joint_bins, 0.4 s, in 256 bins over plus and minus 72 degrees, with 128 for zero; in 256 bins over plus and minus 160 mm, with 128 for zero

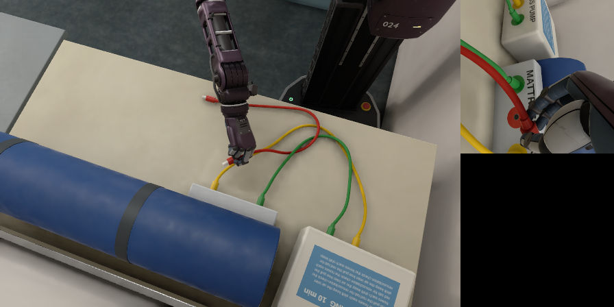R joints 110 92 -120 114 67 -28 -14, 481 -373 128, 43 -26 -86, 74 65 17, 10, tips 12 27 104, 21 49 105, 5 50 105, -9 36 47, -18 35 42. Torso joints 653. Base. Camera 715 -319 898, -30 -9 -95, -13 99 -5

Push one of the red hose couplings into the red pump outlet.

128 128 128 128 128 128 128 0 128 128 128 128 128 128 128 128 128 128 128 128 128 128 128 128 128 131 133
